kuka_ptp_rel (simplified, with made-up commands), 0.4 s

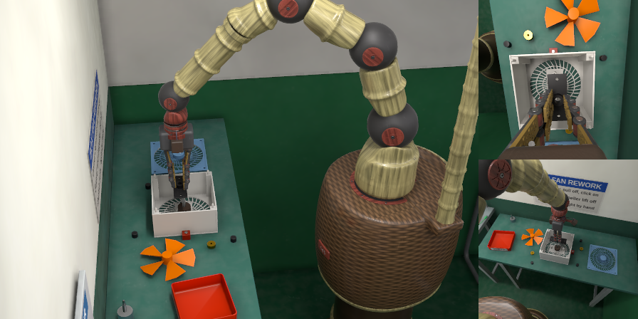R joints 32 19 33 88 0 40 -106, 518 -301 128, 0 0 -100, 96 -27 0, 20. Torso joints 250. Base. Camera 962 1227 1344, -31 -75 -59, -92 38 0

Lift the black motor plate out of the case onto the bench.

PTP_REL {A1 -0.91, A2 9.64, A3 -4.91, A4 -11.90, A5 -0.04, A6 7.17, A7 0.97}
GRIP(11.1)
